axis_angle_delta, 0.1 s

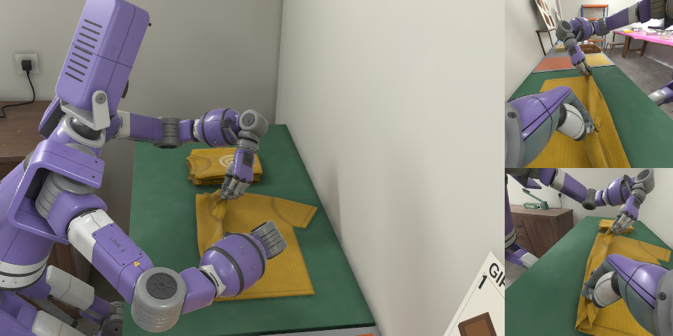R 406 -152 60, -49 0 -87, 7 100 -4, 0, tips 13 52 119, 22 47 123, 4 59 127, -12 49 122. L 452 148 96, -50 -1 -86, -13 99 7, 0, tips 15 -47 122, 17 -60 126, 4 -54 125, -12 -50 122. Base. Camera 304 -1241 985, 14 86 -50, 99 -14 4

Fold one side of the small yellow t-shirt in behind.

right position: 0.6 -0.1 -0.5; rotation: -0.02 1.00 0.00 3.2; thumb: 0.6 1.9 -1.2; index: -0.2 -1.0 -0.5; middle: 0.1 -1.5 -0.7; ring: 0.0 0.0 0.0
left position: 1.3 0.0 -1.3; rotation: -0.28 0.78 -0.55 3.6; thumb: 0.4 -2.5 -1.4; index: 0.3 2.4 -1.0; middle: 0.1 0.8 -0.4; ring: 0.0 0.0 0.0
base: 0.0 0.0 0.0
